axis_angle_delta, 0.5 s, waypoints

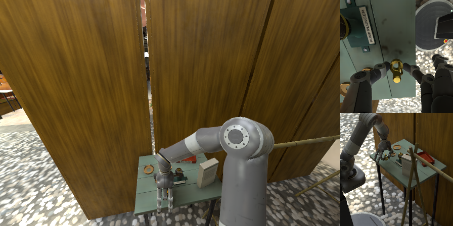R 465 103 46, 1 0 -100, -99 15 -1, 30, tips 0 -28 176, 30 100 174, 0 26 178, -30 98 175. Base. Camera 31 143 776, 90 -14 -42, -15 -99 0

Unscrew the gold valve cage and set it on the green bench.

position: 0.1 0.1 -2.6; rotation: 0.10 0.75 -0.65 0.7; gripper: 1.5; thumb: 0.0 1.6 -0.5; index: 0.0 0.0 0.0; middle: 0.0 -2.3 -0.8; ring: 0.0 0.0 0.0
base: 0.0 0.0 0.0
